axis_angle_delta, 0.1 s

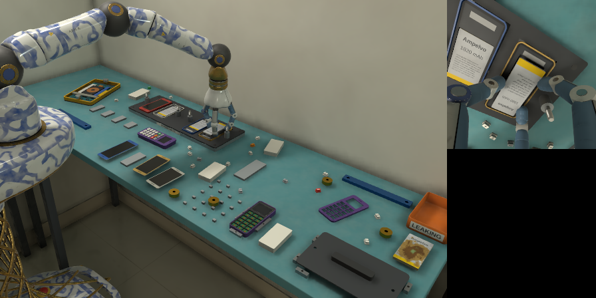R 623 -222 836, 1 1 -100, -3 -100 -1, 48, tips 0 -33 147, 27 17 146, -27 17 147. Base. Camera -365 -1036 1516, 67 53 -51, 63 -77 2

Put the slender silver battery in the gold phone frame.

position: 0.0 0.0 0.0; gripper: 4.5; thumb: 0.0 0.2 -0.1; index: 0.0 -0.1 0.0; middle: 0.0 -0.1 0.0
base: 0.0 0.0 0.0
